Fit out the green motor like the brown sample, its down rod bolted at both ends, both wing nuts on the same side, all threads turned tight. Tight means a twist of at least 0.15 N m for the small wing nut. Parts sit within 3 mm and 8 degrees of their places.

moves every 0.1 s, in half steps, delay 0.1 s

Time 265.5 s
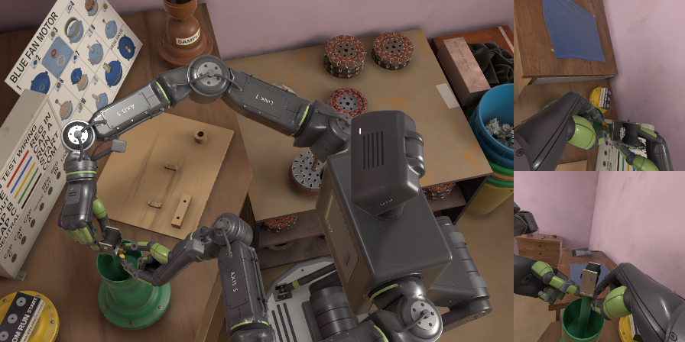C559 R430782371539579453470462412002t515534625i516558626m507545563r490543555l478542551e478756458 L442782368408515537525449582005t517469625i515439626m507457574r490459566l478460559e511757302

L502500501445500516500t496497499i500502499
Rt504513496 L502500501451500515500
L502500501470500510500t494496499
Lt494496499i500503499
hold
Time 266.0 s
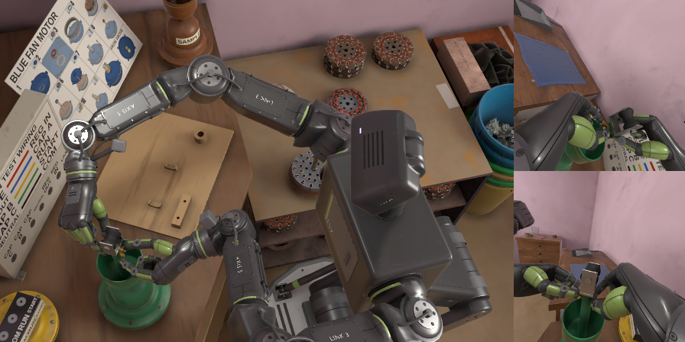C559 R430782371539579453470462412002t515534625i516558626m507545563r490543555l478542551e478756458 L442782368406516531529483594005t517468625i515438626m507457574r490459566l478460559e511752309

L501502498501500498500t493496498
hold
Lt492496498i500504499
L503502500498500499500
L502502501486500502500i500505499
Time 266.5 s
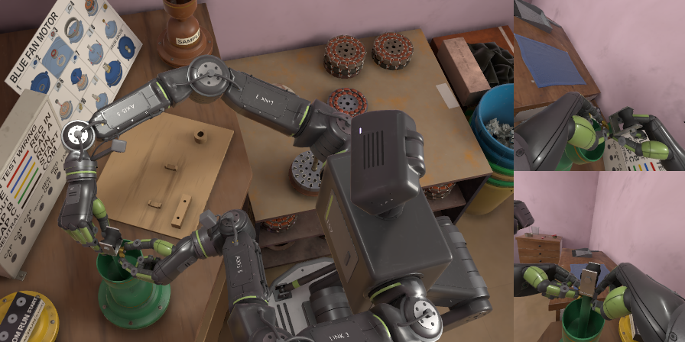C559 R430782371539579453470462412002t515534625i516558626m507545563r490543555l478542551e478756458 L442782368406517531528484595005t516467624i515438626m507457574r490459566l478460559e511751309

L502502504471500508500t492496499
L502502504457500513500i501506499
L502504504449500514500
L500504503449500514500
L502504501452502513500i501507498
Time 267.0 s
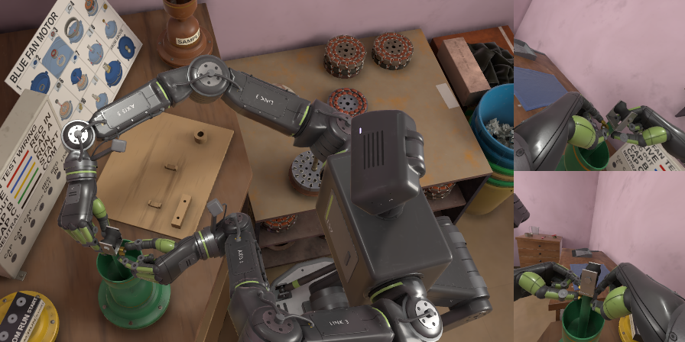C559 R430782371539579453470462412002t515534625i517558626m507545563r490543555l478542551e478756458 L442781369404516524527525593005t516467625i515437626m507457574r490459566l478460559e511746318

Rt505514496i501490497 L502506501461502511500t491496498i501508498
L502506501471500508500e495502519
L500506500485500503500t490497498i501509497
L500506500494500501500i502510497
Li502511497
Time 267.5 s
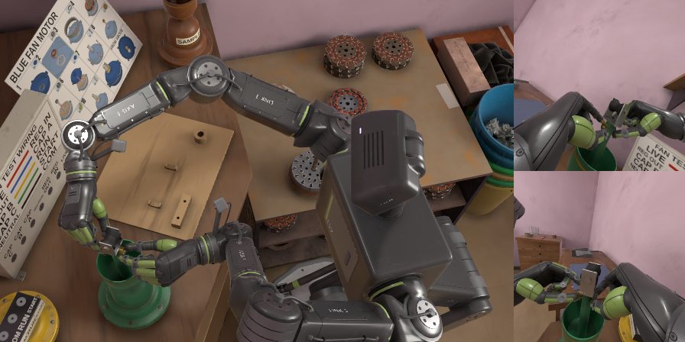C559 R430782371539579453470462412003t516534625i516557626m507545562r490543555l478542551e478756458 L442781369403514520525547585005t517466624i515437626m507457574r490459566l478460559e510745323

Lt489497498i502511497
Li502512497
hold
Lt488497498i502512496
Li502512496
Lt488496498i502513496
hold
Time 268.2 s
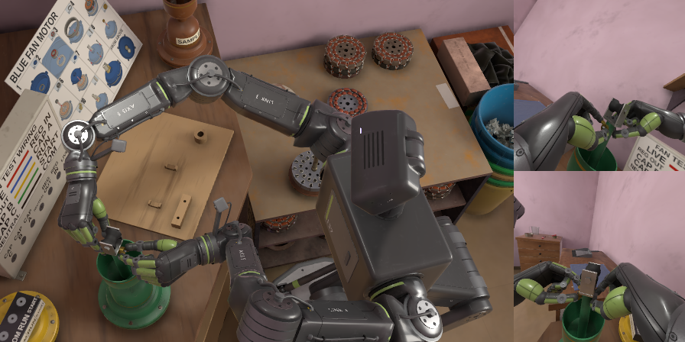C559 R431782371539579453470462412003t516533625i516557626m507545562r490543555l478542551e478756458 L442781369403514520525547585005t516467624i515438626m507457574r490459566l478460559e510745323

L500506500508500496500t487496498
L500504497545500484500t487495498i502513496e503502477
L499504494578502474500
L501506496558502481500i502512496e502512461
L505506496522500492500
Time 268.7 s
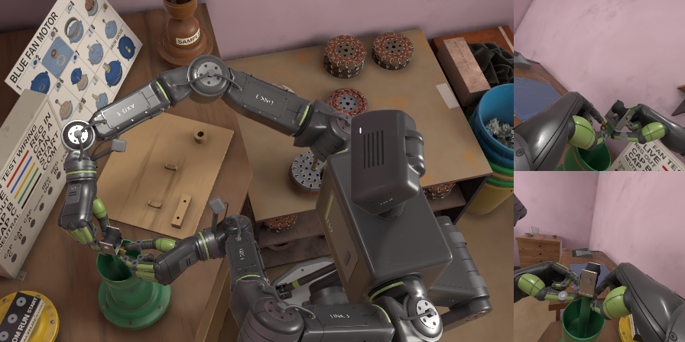C559 R431782371539579453470462412003t516533625i516557626m507545562r490543555l478542551e478756458 L442781368405516526528512595003t512467624i516442625m507457574r490459566l478460559e511746316

L514506498505500496500t493495498
L524506496i501508498
L543506487t494496498i501507498e510488490
Rt500515495i501492497 L559504483t495496498i501506498e519470495
Rt497507498i501494498 L567498479t505501500i499495501e522468494
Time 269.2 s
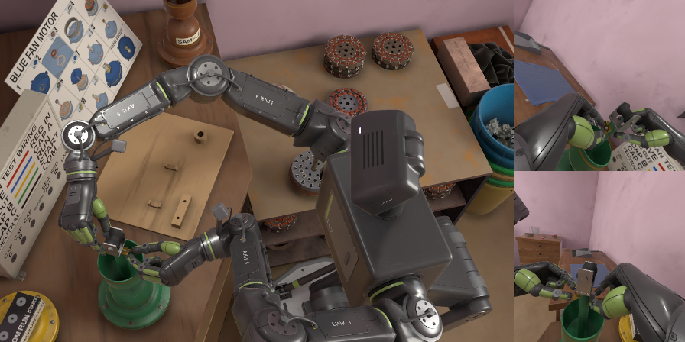C559 R430782371539579453470462412000t519539624i516554625m507545562r490543555l478542551e478756458 L448782367405517527529508595000t506463623i517449623m507457574r490459566l478460559e514743314

Rt497502499i501497499m500500501r500499501l501500501 L568498481t508503502i499491503e522468497
Rt499502499i501496499m500500502r500499502 L555498484t507503501e522468504
Rt500504499i501495499 L539498489t504502501i499496501e515478504
Rt500505498i501494498 L521498493
Rt500507498i501494497m500500499r499501499l500500499
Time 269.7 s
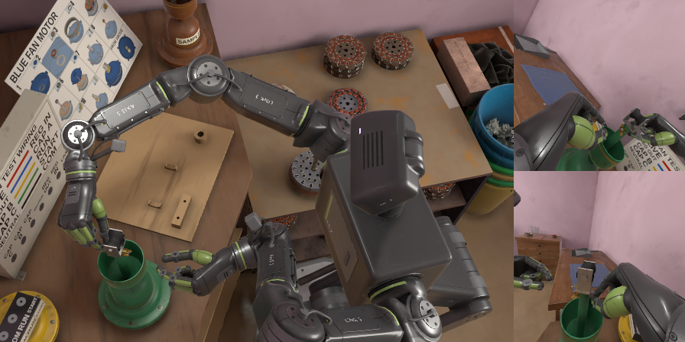C559 R430782371539579453470463412000t516539623i517553625m507545564r490542557l478542552e478756458 L462782363405517527529507595003t514466624i516441625m507457574r490459566l478460559e518736314

Rt501507498i501493497 Li500499500
Rt501507498i501493497
hold
Rt500501501i499504501m499499511r500497510l501497508
Rt500491501i498511501m499499508r500498507l501498506
Rt501488501i499511501
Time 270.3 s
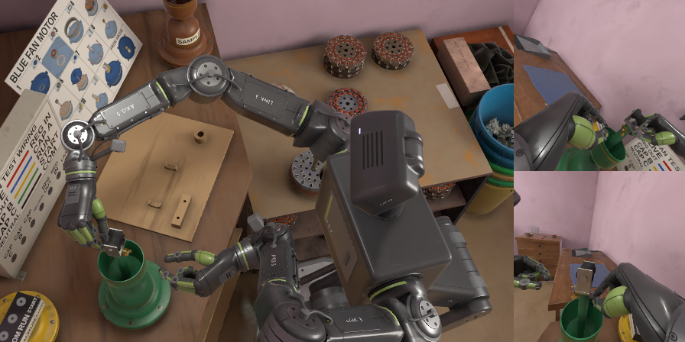C559 R430782371539579453470462412000t514541624i516554625m506544569r490541562l479539555e478756458 L462782363405517527529507596003t515467624i516440625m507457574r490459566l478460559e518736314

R502498497t502487501i499510501m500500502r500500502l500500502
Rt501493500i500505500m500500502
Rt500498500i500501500l500500502
Rt500501500m500500501r500500501
hold
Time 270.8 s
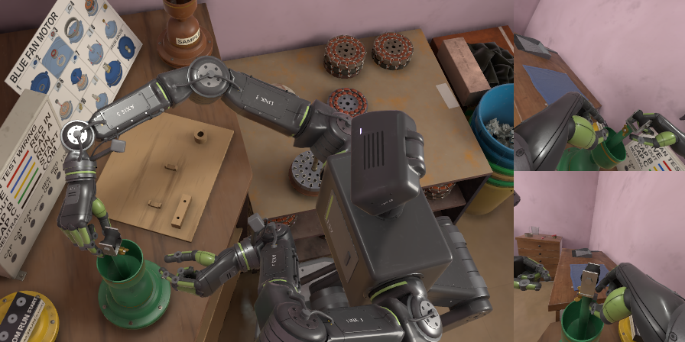C559 R430782371539579453470462412011t515528624i516565625m506544573r490541565l478539559e478756457 L462782362405517527529507596003t515467624i516440625m507457574r490459566l478460559e518736314

R503498500
R502498501i499500500
hold
R500496500
R501496498
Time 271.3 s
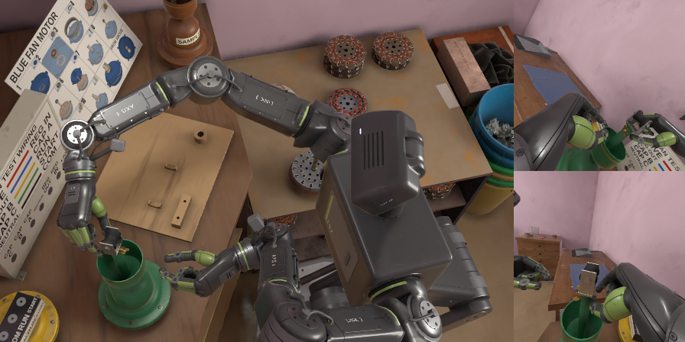C559 R430782371539579453470463412010t516529624i515564625m506544574r490541566l478539559e478756457 L462782362405517527529507596003t515467624i516440625m507457574r490459566l478460559e518736314

hold
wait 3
R504498498t500505500i501495500
R507500498
R507500498t500505500i501495500
R507500498t499505500i500495500
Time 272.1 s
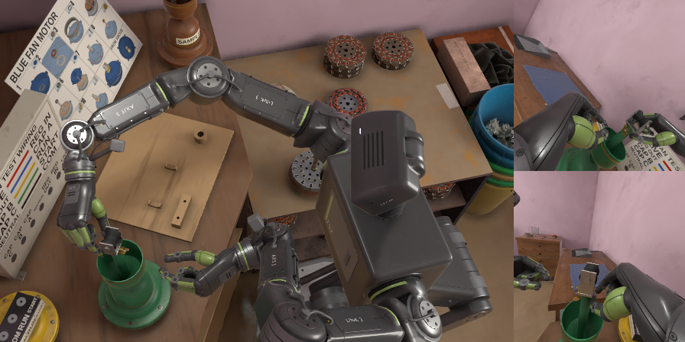C559 R430782371540579453470463412004t516533624i516561626m506544574r490541566l478539559e478756458 L462782362405517527529507596003t515467624i516440625m507457574r490459566l478460559e518736314

R505498496t500502499i500497499
Rt500506498i501493497m500500499r500500499l501500499
Rt501510497i502489496m500500497r500500497l501500497
Rt501511496
Rt501512497m500500497r500500497l501500497
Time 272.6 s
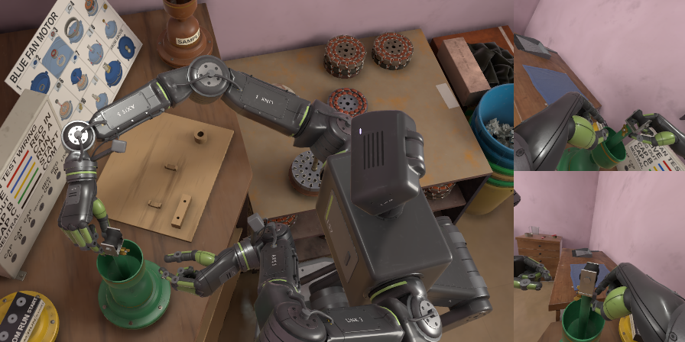C559 R431782371539579453470463412002t515534624i516559625m506544572r490541564l479539558e478756458 L462782362405517527529507596003t515467624i516440625m507457574r490459566l478460559e518736314

Ri501489497m500500497r500500497l501500498
Rt501511497m500500497l500500498
Ri502489496m500500497r500501497l500500498
hold
Rm500500497r500501497l500501498
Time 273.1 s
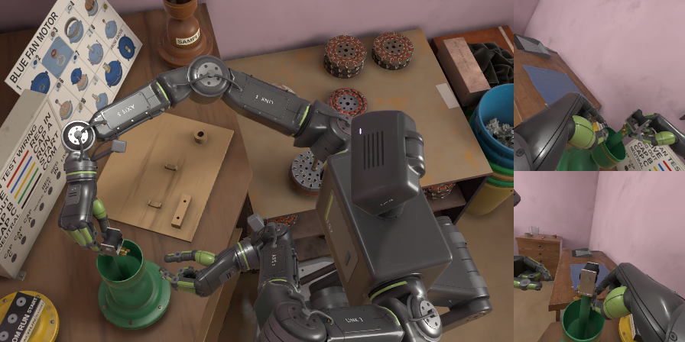C559 R431782371539579453470462412002t515535624i516559625m506544567r490541559l479539554e478756458 L462782362405517527529507596003t515467624i516440625m507457574r490459566l478460559e518736314

hold
R503498500500502500500m500500497r500501498l500501498
R503498500500506500500
R504498501500508500500
R507498501500510500500m500501498r500501499l500501499
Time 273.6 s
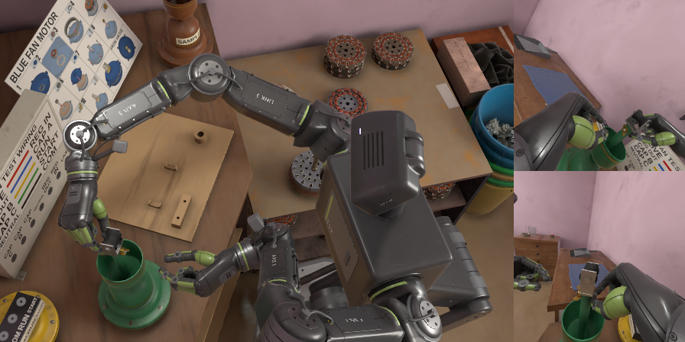C559 R431782371538579451466462414002t515535624i516559625m506544564r490542557l478541551e479755460 L462782362405517527529507596003t515467624i516440625m507457574r490459566l478460559e518736314

R504498501500510500500
R503498500502508501500t502509497i501491497
Rt501505498i500494498m500500501
R504498498t501504499i500495499m500499502r500500501l501500501
Rm500499503r500499502l501499502
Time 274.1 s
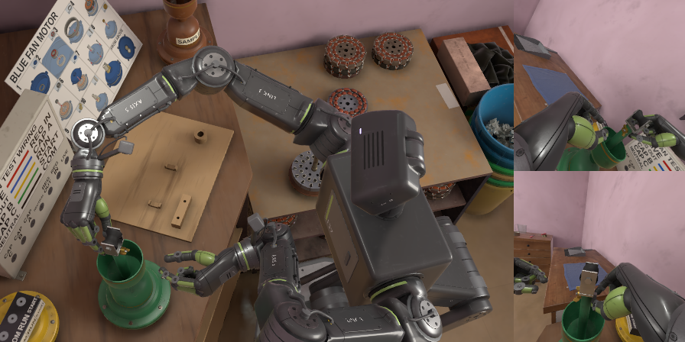C559 R431782371535579449462463415003t515534624i516559625m506545563r490543556l478542551e480754462 L462782362405517527529507596003t515467624i516440625m507457574r490459566l478460559e518736314

Rt502505499m500499503
Rr500499502l500499502
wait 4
R502498497
hold
hold
hold
Rt500502499i500498499 Lt500509500i499491500
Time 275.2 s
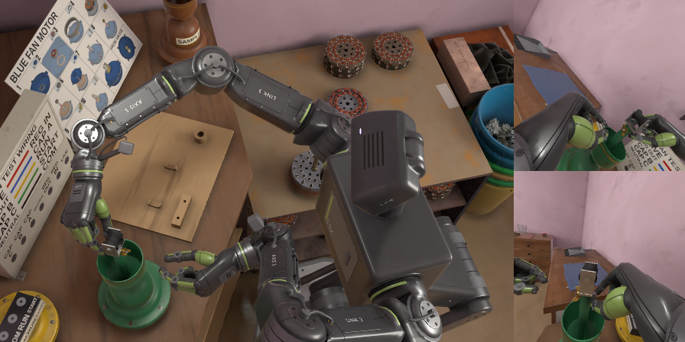C559 R431782371535579449462463415002t516534624i516559626m507544566r490541559l478540554e480754462 L462782362405517527529507596003t515467624i516440625m507457574r490459566l478460559e518736314

Rt499500500i500501500
Rt500498500i500502500
Rt500496500i499504500
Rt500490500i499510500m500500502r500500502l500500501
Rt500492500m500501503r500499504l500500502
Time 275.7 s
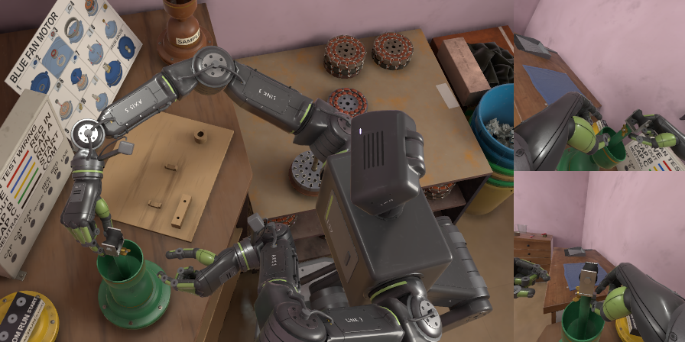C559 R431782371535579449462463415010t516529624i515564626m507544567r490541560l478540554e480754462 L462782362405517527529507596016t515475624i515431625m507457574r490459566l478460559e518736314

Rt499495500i500505500m500501504r500499505
Rr500499504l500500502
Rm500500502
Rm500500502r500500502l500500502
hold
Rm500500502l501499503
R501496498
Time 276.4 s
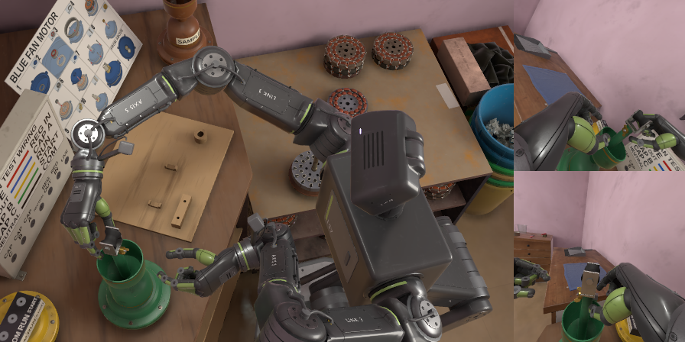C559 R431782371535579449462463415018t515524624i515570626m507545572r490540566l478540558e480754462 L462782362405517527529507596017t515475624i515431625m507457574r490459566l478460559e518736314

R497496500l501500501
R492492504m499499501l500500501
R487484507
R482472514m500499501l500499500
R480460520
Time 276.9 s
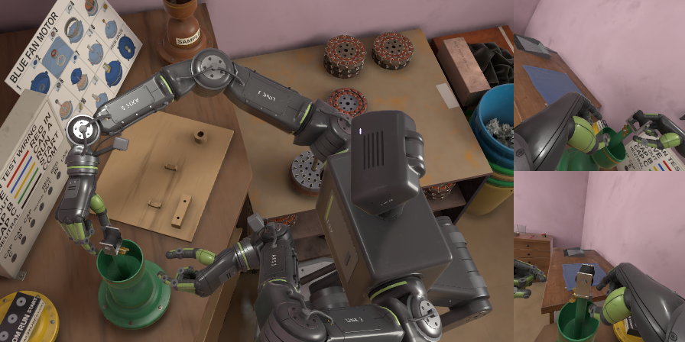C559 R427779373535579449462463415017t515524624i515570626m506543574r490540566l479539560e479754460 L462782362405517527529507596017t515475624i515431625m507457574r490459566l478460559e518736314

R478448526
R478438531
R480438532
R484444528
R487456520
